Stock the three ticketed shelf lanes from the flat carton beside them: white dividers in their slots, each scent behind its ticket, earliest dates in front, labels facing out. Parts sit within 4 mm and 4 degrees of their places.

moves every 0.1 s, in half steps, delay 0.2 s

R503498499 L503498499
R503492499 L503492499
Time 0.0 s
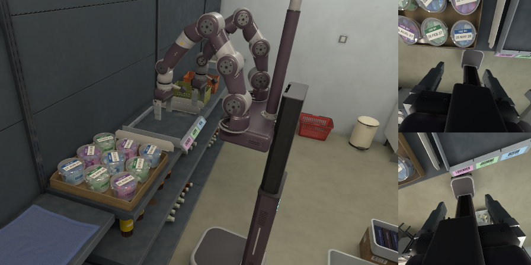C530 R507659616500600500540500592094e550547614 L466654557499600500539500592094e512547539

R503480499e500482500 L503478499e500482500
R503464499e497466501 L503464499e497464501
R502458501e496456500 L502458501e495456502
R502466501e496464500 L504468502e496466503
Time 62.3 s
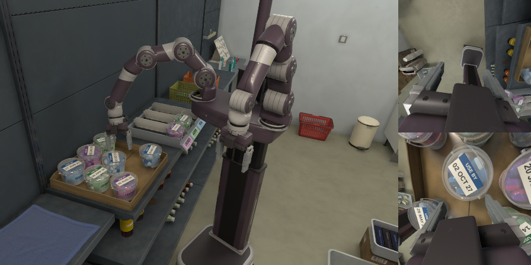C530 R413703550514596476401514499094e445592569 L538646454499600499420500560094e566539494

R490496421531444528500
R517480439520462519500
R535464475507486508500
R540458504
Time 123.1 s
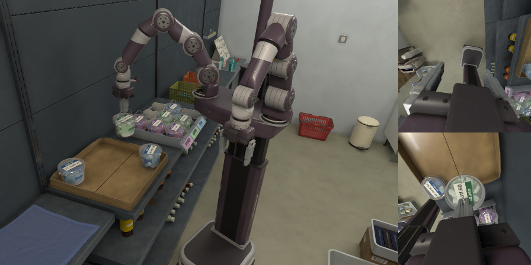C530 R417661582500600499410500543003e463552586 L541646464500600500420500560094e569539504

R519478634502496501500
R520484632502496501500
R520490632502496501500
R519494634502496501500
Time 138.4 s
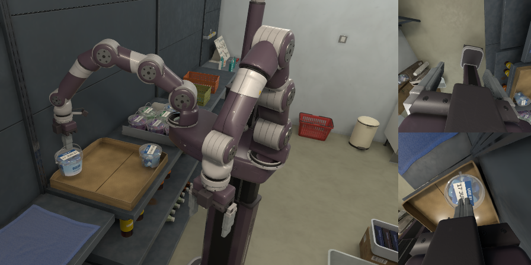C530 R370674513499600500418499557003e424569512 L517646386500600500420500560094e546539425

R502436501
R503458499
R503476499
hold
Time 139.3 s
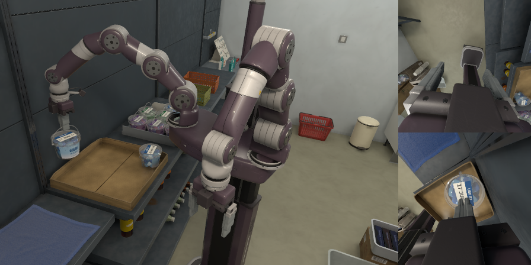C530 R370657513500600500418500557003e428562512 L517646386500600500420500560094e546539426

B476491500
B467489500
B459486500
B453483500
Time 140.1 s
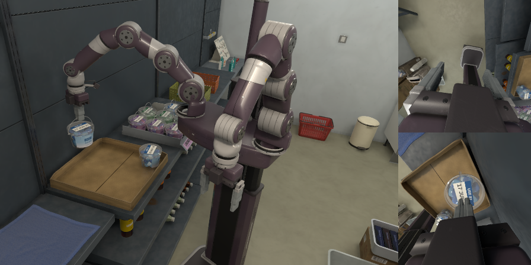C530 R379657542500600500418500557003e438562544 L526646414500600500420500560094e556539457

B432476500
B432476501
B433476500
B433475500
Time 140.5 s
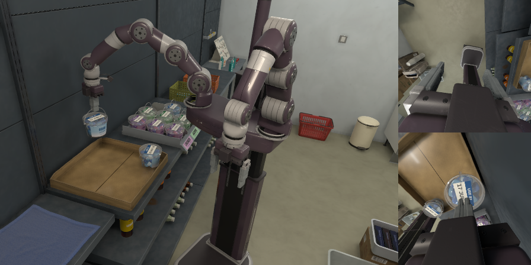C530 R388657570500600500418500557003e447562572 L535646442500600500420500560094e565539486

B436476500
B440478501
B443480500
B448482500
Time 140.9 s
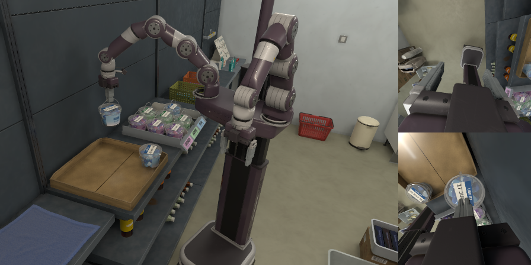C530 R396657598500600500418500557003e455562600 L544646471500600499420500560094e573539513

B454483500
B461486501
B468488500
B476491500
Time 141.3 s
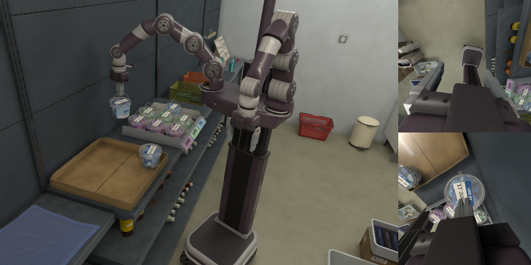C530 R403657620500600500418500557003e461562620 L551645492499600499420500560094e579539534

B485495500
hold
hold
hold
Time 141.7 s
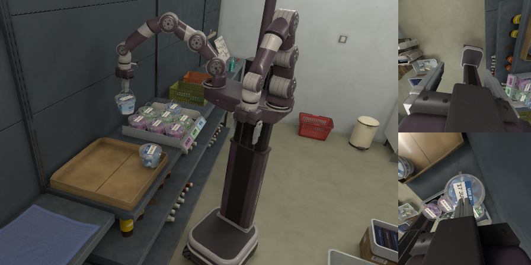C530 R406657629500600500418500557003e464562627 L553645502499600499420500560094e582539541

hold
hold
hold
hold
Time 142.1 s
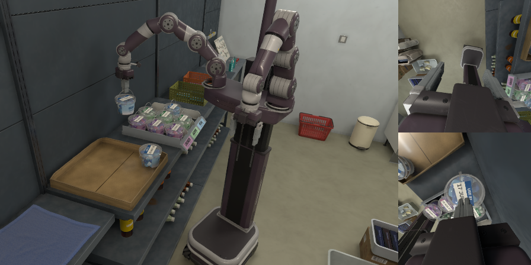C530 R405657627500600500418500557003e463562627 L553646500500600500420500559094e581539541

hold
hold
hold
hold
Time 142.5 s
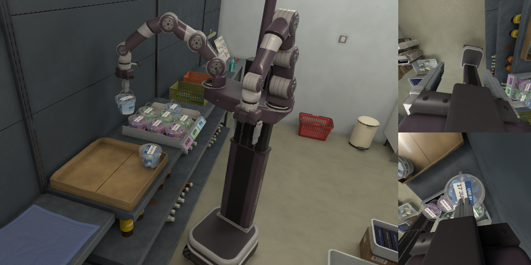C530 R406657628500600500418500557003e464562627 L553646501500600499420500560094e581539541

R522494515500498500500
R545494531
R569494545500496500500
R588494557500494500500
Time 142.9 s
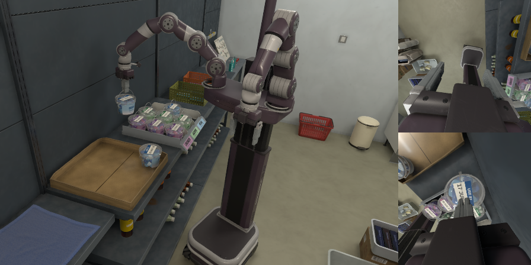C530 R408657630500600500417500556003e466559629 L553646501500600500420500559094e581539541

R601494566500492500500
R607494568501492498500
R610494572501492498500
R609496574501492498500
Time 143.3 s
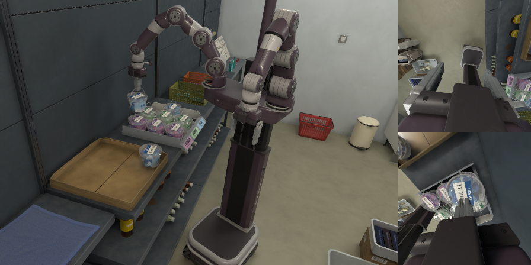C530 R426657642499600500415499552003e477550635 L553646501500600500420500559094e581539541

R610496574501492498500
R611496573501492498500
R610496572501492498500
R610496572501492498500
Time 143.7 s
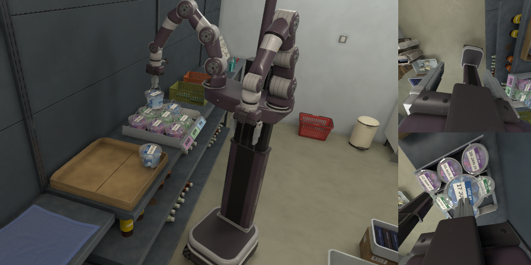C530 R448657657499600500412499547003e489544643 L553646501500600500420500559094e581539541

R610494572501492498500
R610496572501492498500
R610496572501490498500
R608500571501490498500
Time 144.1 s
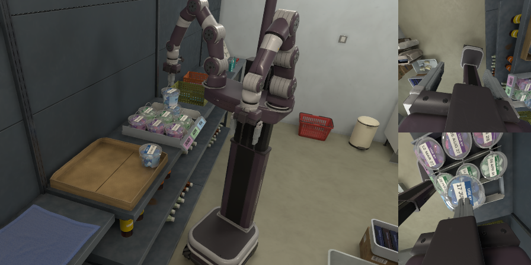C530 R470657672499600500409499542003e501541650 L553646501500600500420500559094e581539541

R601516567501492498500
R589538559501492498500
R554574535501492498500
R521604512499492497500
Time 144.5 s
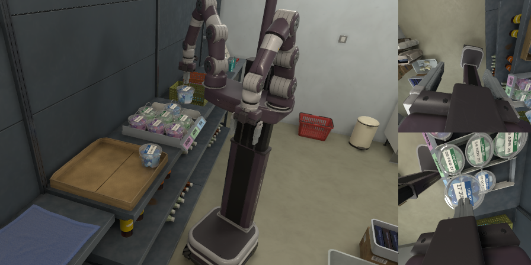C530 R492660687499600500407499536003e509543659 L553646501499600500420500559094e581539541

R504610502498492499500
R499594497500494500500
R501564498502496501500
R502540496
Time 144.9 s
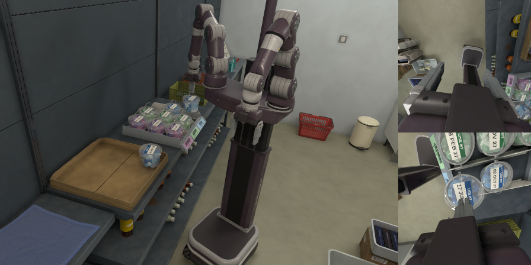C530 R496681691500600499405500531003e503558675 L553646501499600500420500559094e581539541

R503518495
R502506496
hold
hold
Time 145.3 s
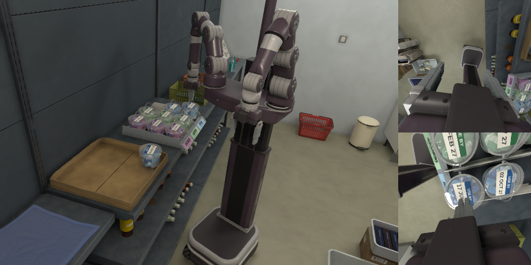C530 R496689690500600500405500530003e501564679 L553646501499600500420500559094e581539541

R501498498500498500500
hold
R503496499
hold
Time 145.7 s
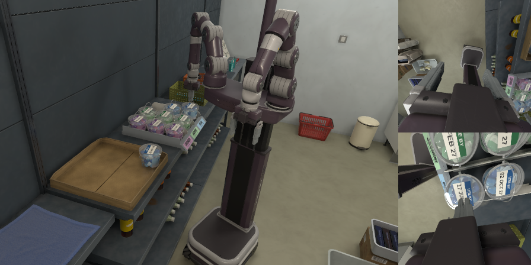C530 R496690690500600500404500529003e501564679 L553646501500600499420500559094e581539541

hold
hold
R502496496
R500498496
hold
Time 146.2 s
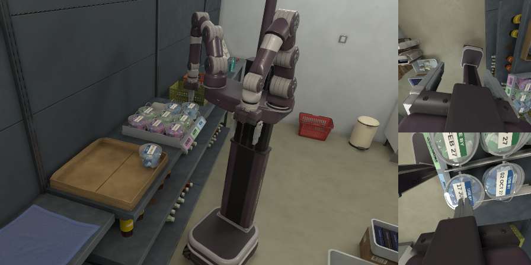C530 R496689690500600500404500529003e501564679 L553646501499600499420500559094e581539541

R501496498
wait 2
R500508500
R499520502
R501526503e488528525 Le499500502
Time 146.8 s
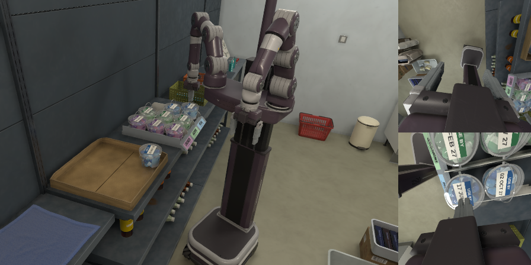C530 R496690690500600500404500529003e501565679 L553646501499600499420500559094e581539541

R502526501e488526525
R501520498e492524516
R501510498e496516507
Re498506504
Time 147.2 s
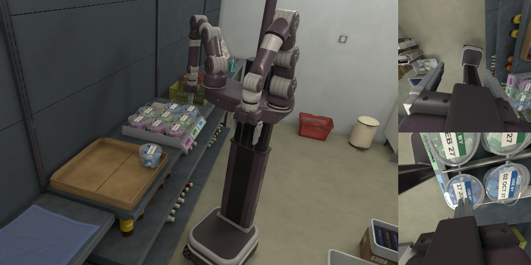C530 R496696691500600500404500529003e498570684 L553646501499600499420500559094e581539541

hold
R502498496
R501498498
hold
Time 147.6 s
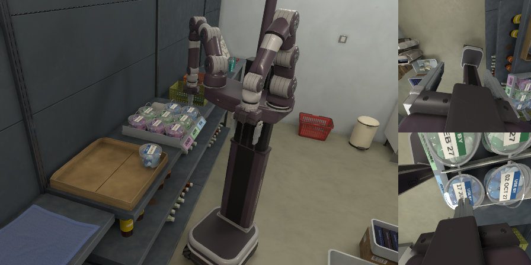C530 R496697691500600500404500529003e498571684 L553646501499600500420500559094e581539540

hold
R501498498500500500519
hold
hold
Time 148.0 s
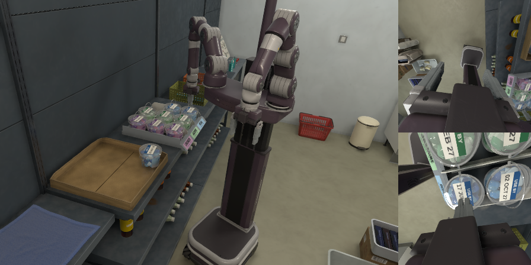C530 R495697691500600500404500529003e498571684 L553646501499600499420500559094e581539540

hold
hold
R503498499
R503492499
R501474494
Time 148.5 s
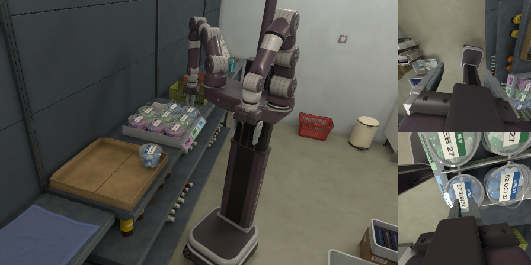C530 R495697691500600500404500529022e498571684 L553646501499600499420500559094e581539540

R496456485e496458485 Le500502500
R479452456500496500500e478454467
R461462425500492500540e459462447
R448478401500490500540e438478432
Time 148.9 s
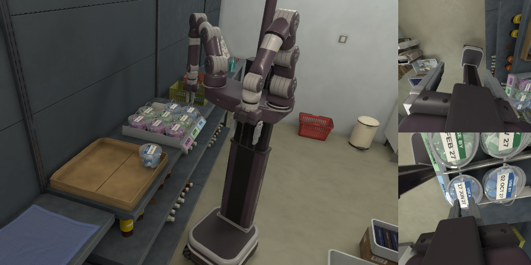C530 R494690687500600500404500528022e497563680 L553646501499600499420500559094e581539540

R442490387500488500540e423490424 Le500502500
R442496382498486499540
R445498381497486501500
R449500377497486501500
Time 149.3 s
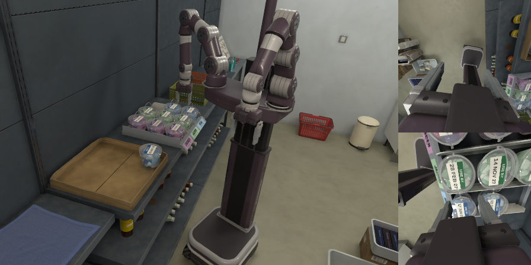C530 R482687664501600501402500520092e482560663 L553646501499600499420500559094e581539541

R454500375499486502500
R461498376499486502500
R464498373496486503500
R470498371496486503500
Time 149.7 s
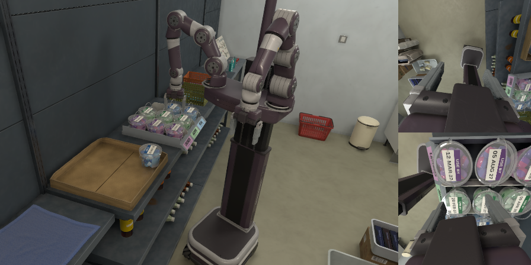C530 R471687638501600501400500510094e470560637 L553646501500600499420500559094e581539541

R477500370497486501500
R481502370497486501500
R484502370497486501500
R488506369497486501500
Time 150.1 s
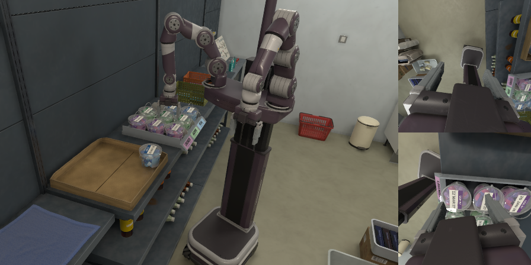C530 R465687611500600501400500500094e470561611 L553646501500600499420500559094e581539541

R489510372500486500500
R486514370505486498500
R483518371511486496500
R479522376514486494500
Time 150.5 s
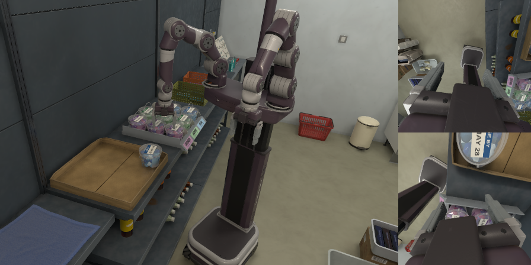C530 R462689584501600503401501490094e476565591 L553646501500600499420500559094e581539541

R472524379518486491500
R471522392515488492500
R474520407512490493500
R483514436509492495500
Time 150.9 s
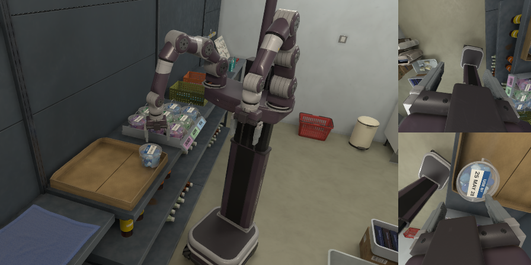C530 R457694559505599516402508481094e478577575 L553646500499600500420500560094e581539541

R492508462505494498500
R495504482
R497500492500500500500
R501500498
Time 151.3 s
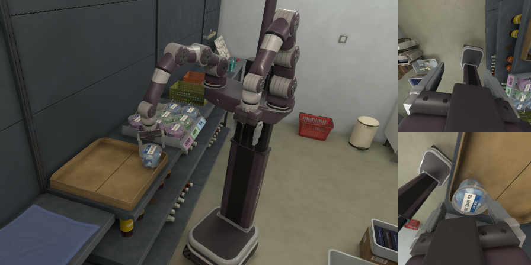C530 R454696549507597521403512477094e478586569 L553646500499600500420500559094e581538541

R501500498
hold
hold
hold
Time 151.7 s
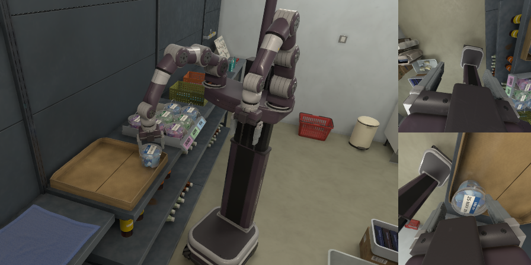C530 R454696548507597521403512477094e478586569 L553646500499600500420500559094e581539541

hold
hold
R501498503
R500498504
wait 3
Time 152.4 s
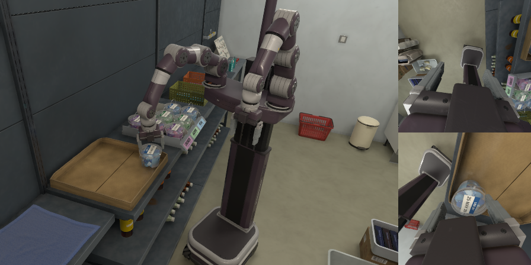C530 R454696549507597521403512477094e478586569 L553646500499600500420500559094e581538541

R503516486
R503534472500498500500
R503546479
R504552493
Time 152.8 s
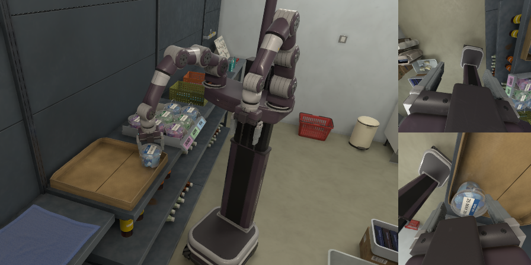C530 R454700546507597521403512477094e478591567 L553646501499600500420500559094e581539541

R503554504
R504550506
R505530512
R508508515
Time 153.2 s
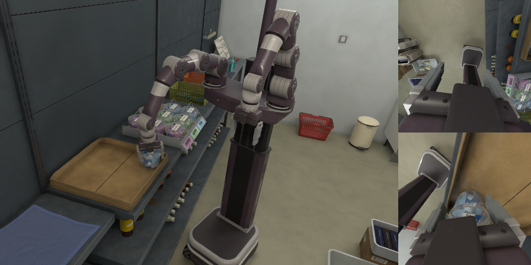C530 R454711545507597522404512477094e478601565 L553646500499600500420500559094e581538541

R505486513
R502472510
R504460506
R510454503
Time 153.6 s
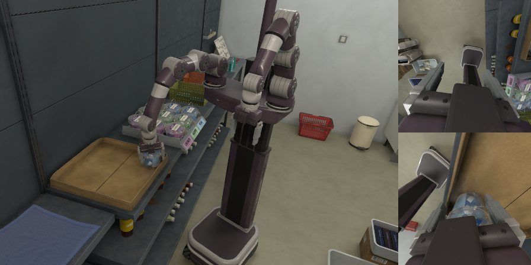C530 R455710547507597521404512476094e477598566 L553646500499600500420500559094e581538541

R515462501
R513474502500504500500
R480488508490522506500
R447498521479542512500
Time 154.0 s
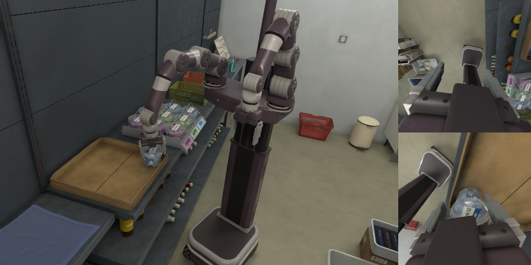C530 R457703547507598521403512477094e479591567 L553646501499600500420500559094e581538541

R449502553472552515500
R471498577475550514500
R504480564484530510500
R527464531
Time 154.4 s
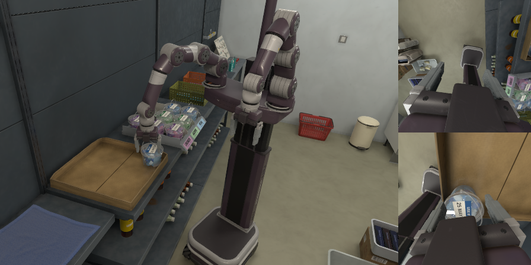C530 R448703557502600503400501509094e472584577 L553646500500600500420500560094e581538541

R539460506e517456497 Le499504497
R540466495
R529478496501500498500
R512488499501500498466
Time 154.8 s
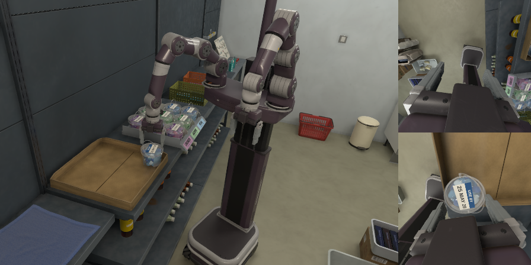C530 R454696560499600500401499513094e475575579 L553646501499600500420500559094e581539541

R487498505
R467504508500500500460
R472504506500500500460
R488500501500500500463
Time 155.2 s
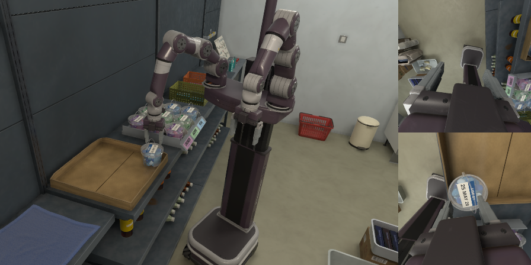C530 R452695561500600500401500514037e474575579 L553646501499600500420500560094e581539541

R500498500
hold
hold
hold
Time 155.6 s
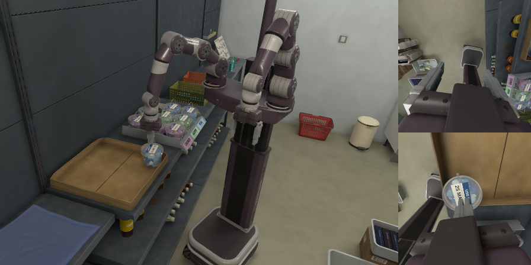C530 R451695561500600500401500514003e474575580 L553646501499600500420500559094e581539541

hold
R502474501
R502446501
R500414500
R503392508500502500500
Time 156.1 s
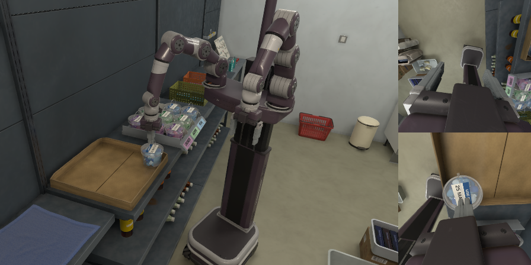C530 R451692561500600500401500514003e475571581 L553646500500600500420500559094e581539541

R499386533
R497398565498504499500
R492424598
R490446620500504500500
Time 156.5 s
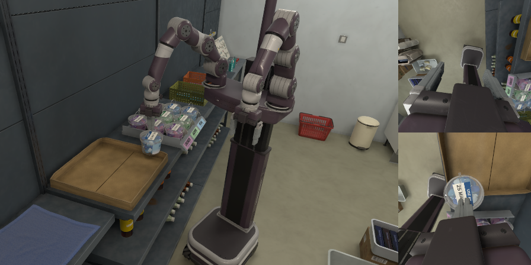C530 R451671565500600500401500515003e482555592 L553646500499600500420500560094e582539541

R487458630
R489462631502504501500
R491470632
R492480634502504501500
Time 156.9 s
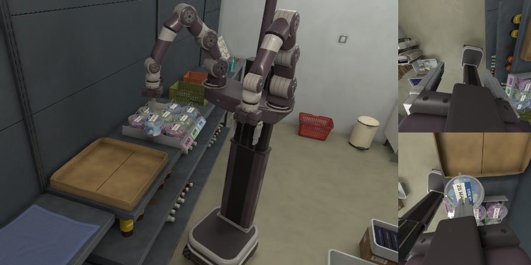C530 R448661589500600499401500517003e484545609 L553646501499600500420500559094e581539541

R491490636
R490496638502504501500
R489496635
R489496635502502501500
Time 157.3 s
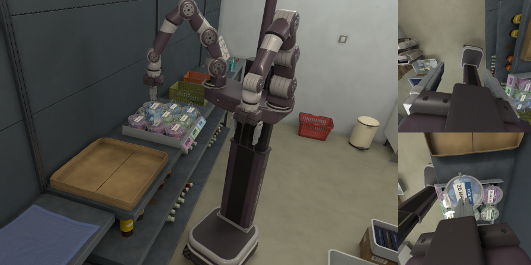C530 R446658617500600499402500519003e484543624 L553646501499600500420500559094e581539541

R491496636502504501500
R491498636
R491498636502504501500
R489496635
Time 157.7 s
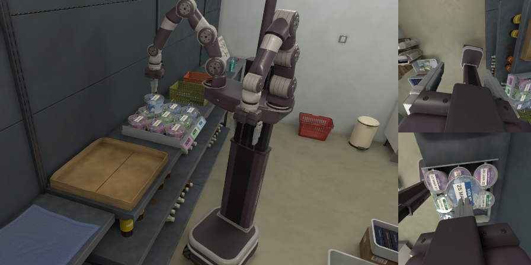C530 R443658645500600499402500522003e483545638 L553646501499600500420500559094e581539541

R490496638502504501500
R491498636
R491498636502502501500
R489498635502504501500
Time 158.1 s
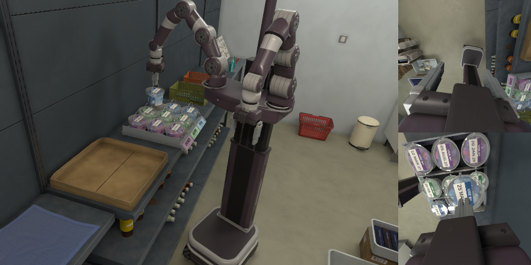C530 R441658674500600499403500524003e481550653 L553646501499600500420500559094e581539541

R492510630
R494528617502504501500
R496570576
R499606533502502501500
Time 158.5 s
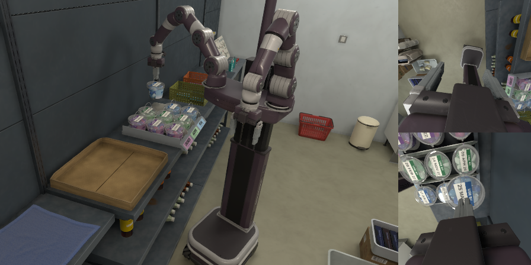C530 R438660701501600499404501526003e479561668 L553646501499600500420500559094e581539541

R502614505502502501500
R503598499501504503500
R504570497
R503544499
